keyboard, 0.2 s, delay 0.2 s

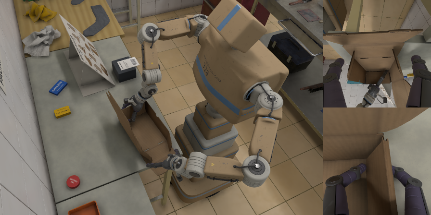R -143 1170 806, -55 80 -23, -43 -4 90, 37, tips 0 -30 146, 0 24 146. L 58 1136 559, -34 77 55, -85 0 -52, 126, tips 0 77 145, 0 -76 146. Base. Camera 1189, 4 80 60, 100 -5 0

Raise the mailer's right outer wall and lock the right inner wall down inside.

R> a1 r1 w1 k1 q1 j1 x4 thumb 0 1 0 L> f1 w4
